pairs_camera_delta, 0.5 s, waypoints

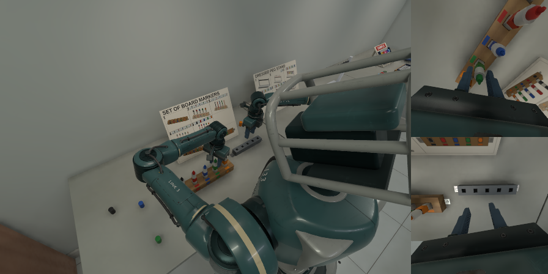R 232 -18 964, 0 70 72, 70 -51 50, 42. L 47 122 876, 0 71 70, -82 -40 40, 31. Base. Camera 811, 0 -71 -71

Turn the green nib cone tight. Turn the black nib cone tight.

R: position x=+0 y=+0 z=+0 | L: position x=-1 y=-19 z=-20 rotation rx=+0.0 ry=-10.0 rz=-10.1 grip=+4 | base forward=+0 left=+0 turn_left=+0.0
